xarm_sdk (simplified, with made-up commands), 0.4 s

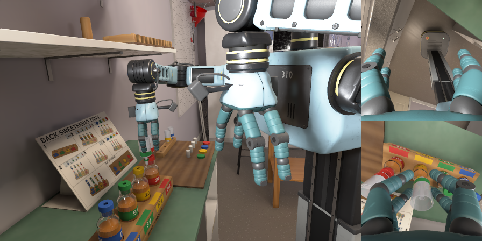R 442 -168 242, -1 -1 -100, 20 98 -1, 24, tips 18 -20 131, 19 20 131, -19 23 132, -19 -23 132. L 331 201 330, 0 0 -100, 0 -100 0, 112, tips 19 66 131, 19 -66 131, -19 -66 131, -19 66 131. Base. Camera 517 514 485, -24 -94 -25, -96 26 -6
right.set_servo_cartesian([442.4, -167.7, 242.0, -179.5, -0.7, 168.3])
right.set_gripper_position(185)
right.move_thumb(18.1, -20.3, 130.9)
right.move_index(18.6, 20.2, 130.8)
right.move_middle(-18.6, 22.8, 131.8)
right.move_ring(-18.6, -22.8, 131.6)
left.set_servo_cartesian([331.1, 200.9, 330.4, -179.9, 0.0, 0.0])
left.set_gripper_position(850)
left.move_thumb(18.6, 66.1, 131.0)
left.move_index(18.6, -66.1, 131.0)
left.move_middle(-18.6, -66.1, 131.0)
left.move_ring(-18.6, 66.1, 131.0)
base.move(0.0, 0.0, 0.0)

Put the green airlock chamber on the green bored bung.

right.set_servo_cartesian([510.2, -101.6, 237.1, -179.9, -0.2, 168.6])
right.set_gripper_position(188)
right.move_index(18.6, 20.3, 130.9)
right.move_middle(-18.6, 0.2, 123.8)
right.move_ring(-18.6, -0.2, 123.6)
left.set_servo_cartesian([331.1, 201.4, 330.3, -180.0, 0.0, 0.0])
